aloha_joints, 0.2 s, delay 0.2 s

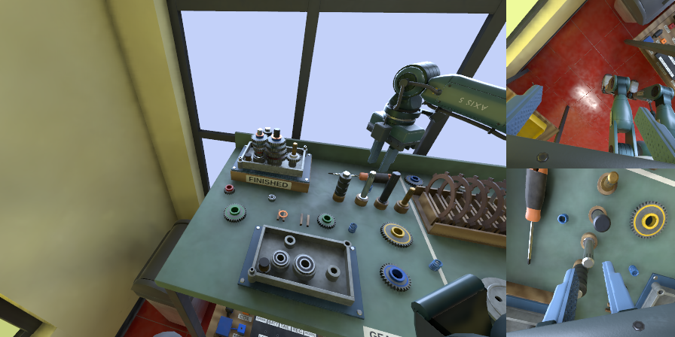R joints 103 79 -98 90 -87 95 -74, 424 -493 153, 0 0 -100, -100 8 0, 30. L joints 145 81 -116 119 111 -110 40, 320 368 270, -1 0 -100, 0 -100 0, 110. Torso joints 365. Base. Head -20 38. Camera 111 -30 485, 74 -27 -61, -34 -94 0
[2.527, 1.417, -2.032, 2.079, 1.944, -1.928, 0.698, 1.00, 1.805, 1.382, -1.714, 1.573, -1.525, 1.654, -1.300, 0.27, 0.365, 0.000, 0.000, 0.000, -0.350, 0.659]

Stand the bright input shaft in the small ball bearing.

[2.526, 1.416, -2.033, 2.080, 1.943, -1.927, 0.698, 1.00, 1.779, 1.378, -1.726, 1.562, -1.529, 1.616, -1.308, 0.27, 0.365, 0.000, 0.000, 0.000, -0.349, 0.659]
